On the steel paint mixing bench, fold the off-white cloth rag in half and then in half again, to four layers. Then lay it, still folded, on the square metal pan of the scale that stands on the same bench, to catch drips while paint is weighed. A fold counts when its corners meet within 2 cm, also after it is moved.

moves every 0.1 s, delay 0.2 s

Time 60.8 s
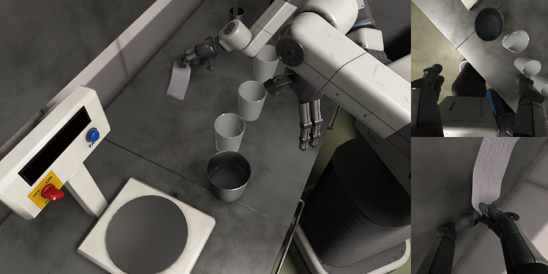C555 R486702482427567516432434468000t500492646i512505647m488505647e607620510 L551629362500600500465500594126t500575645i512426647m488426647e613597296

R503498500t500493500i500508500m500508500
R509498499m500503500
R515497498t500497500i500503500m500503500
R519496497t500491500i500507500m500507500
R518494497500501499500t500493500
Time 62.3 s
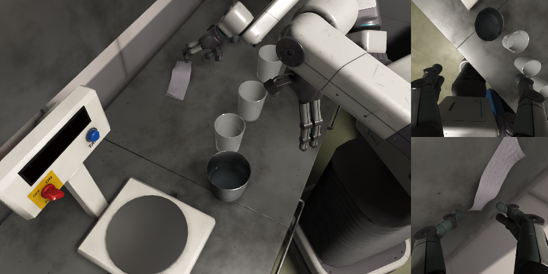C555 R495691478445582516422456456066t500458645i512540647m488541647e611605501 L551629362500600500465500594126t500575645i512426647m488426647e613597296

R498495494502486491500
R497496495502487492500m500504500
R496497495502487492500
R497497495502487491500
R497497494502486491500
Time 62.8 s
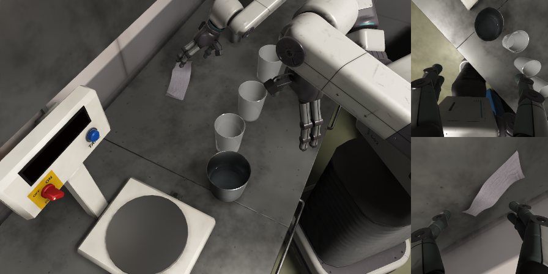C555 R493690475456590507430470436105t500438645i512561647m488560647e607611504 L551629362500600500465500594126t500575645i512426647m488426647e613597296

R496496494502486492500
R496496494502486492500
R496496494502487492500
R496497494501487491500
R497497494501486491500
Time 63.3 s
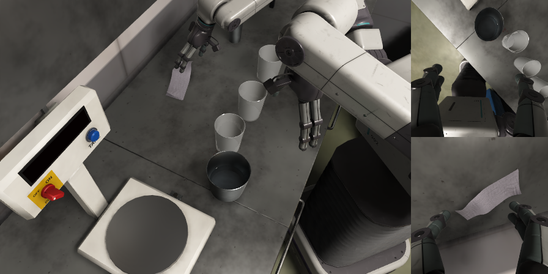C555 R491689472469595501444483419106t500437645i512561647m488561647e599617506 L550629362500600500465500594126t500575645i512426647m488426647e613597296

R497497494502486492500
R496496493502487492500
R496497493502487492500
R496497494502487492500
R497497494502487492500
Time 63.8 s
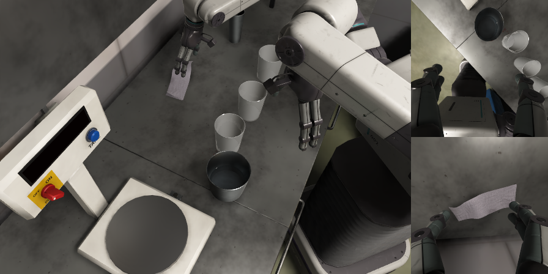C555 R489689469485599498463493407106t500437645i512561647m488561647e588622505 L550629362500600500465500594126t500575645i512426647m488426647e613597296

R497497494502488493500
R498497495501491495500
R499497497501493496500
hold
hold
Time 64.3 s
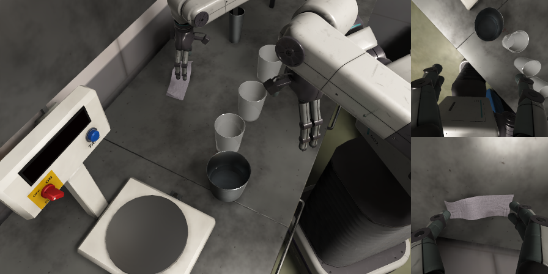C555 R487688466498600500483499401106t500437645i512561647m488561647e579620498 L550629362500600500465500594126t500575645i512426647m488426647e613597296

hold
R499507502499499500500
R497517504499497500500
R495524505499497500500e490508497
R495525505499497501500e490507497
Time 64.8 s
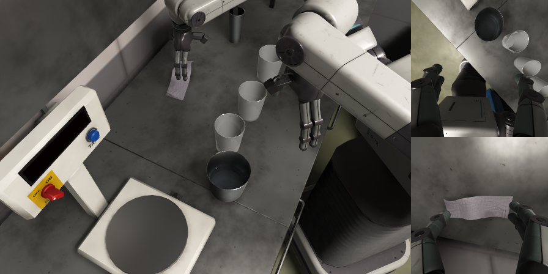C555 R486689466500600500487500401106t500437645i512561647m488561647e578620497 L551629362500600500465500594126t500575645i512426647m488426647e613597296

R497523503
R500517501t500502500i500498500m500498500
R502511500500499500500t500505500
R502506500t500503500
R501503500
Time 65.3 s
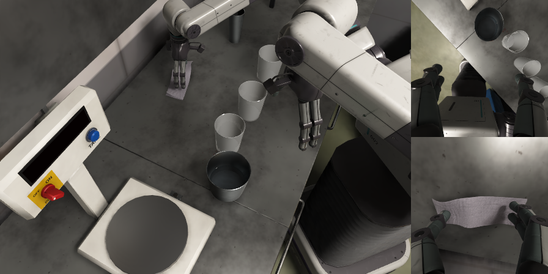C555 R483702468500600498491498400106t500438645i512561647m488561647e575624498 L550629362500600500465500594126t500575645i512426647m488426647e614597296

R502502499t500504501i500497501m500496501
R502501499t500503500i500496500m500495500
R502501499i500496500
Rt500502500m500497500
R502500500t500503500i500496500m500496500
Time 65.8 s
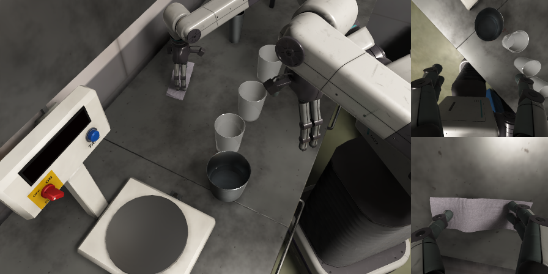C555 R483705468500600498492498400097t500443646i512557647m488557647e574625498 L550629362500600500465500594126t500575645i512426647m488426647e613597296

Rm500496500
R502500500t500504500i500496500m500496500
Rt500504500i500496500m500495500
Rt500504500m500496500
Rt500504501
Rt500502501
Rt500507501i500495500m500494501
Rt500512500i500491500m500491500
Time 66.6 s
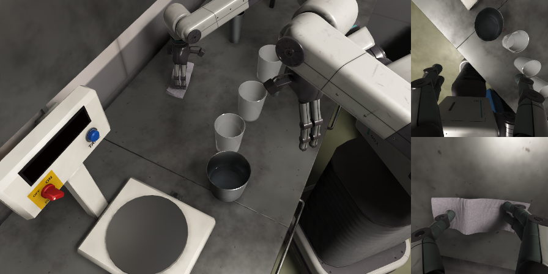C555 R483705468500600499492499400086t500447645i512550647m488551646e574625498 L551629362500600500465500594126t500575645i512426647m488426647e613597296

Rt500513500i500491500m500490500
Rt500511500i500492500m500491500
Rt500506500m500494500
Rt500503500
Rt500504500i500496500m500495500
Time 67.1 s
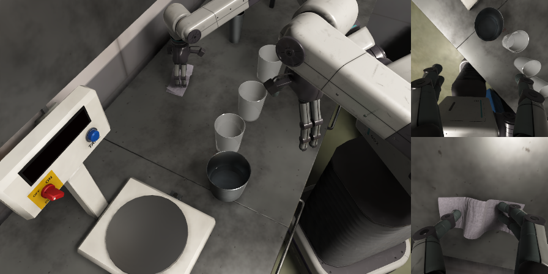C555 R483705468500600499492499400065t500458646i512540647m488541647e574625498 L551629362500600500465500594126t500575645i512426647m488426647e613597296

Rt500503500
hold
Rm500497500
hold
Rt500499500i500502500m500501500
Rt500496500i500506500m500506500
Rt500493500i500509500m500509500
Rt500493500i500508500m500509500
Rt500493500m500508500
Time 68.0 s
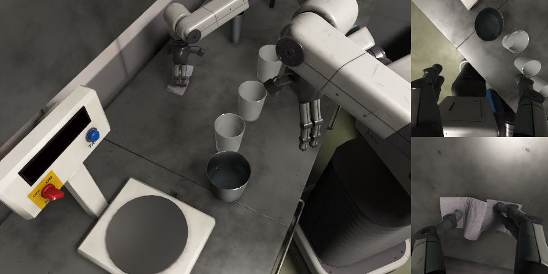C555 R483705468500600499492499400062t500459645i512539647m488538646e574625498 L551629362500600500465500594126t500575645i512426647m488426647e613597296

Rt500495500
Rt500496500m500504500
Rt500501500i500498499m500499500
Rt500505500m500496500
Rt500510500i500494500m500492500
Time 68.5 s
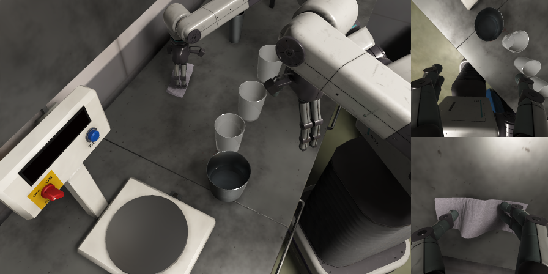C555 R483705468500600499492499400076t500452645i512544647m488547646e574625498 L551629362500600500465500594126t500575645i512426647m488426647e613597296

Rt500514499i500492500m500489500
Rt500513499i500491500m500490500
Rt500511499i500491499m500491499
Rm500493500
Rt500501500i500498500m500497500
Rt500495501i500503501m500501501
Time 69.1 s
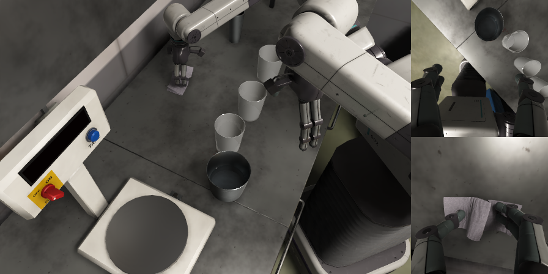C555 R483705468500600499492499400051t500467644i512534646m488536646e574625498 L551629362500600500465500594126t500575645i512426647m488426647e613597296

Rt500492501i500506501m500504501
Rt500492502m500505501
Rt500493501i500504500m500505501
Rt500494501m500505501
hold
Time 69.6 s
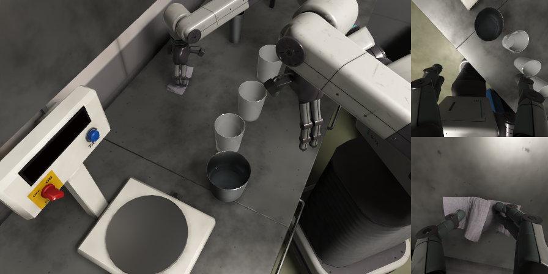C555 R483705468500600498492498400055t500464645i512536647m488535646e574625498 L551629362500600500465500594126t500575645i512426647m488426647e613597296

R502501500t500499500i500499500m500501500
Rt500505499i500496499m500496499
Rt500510499i500493499m500492499
Rt500513498i500491499m500490499
Rt500512498i500492499m500491499
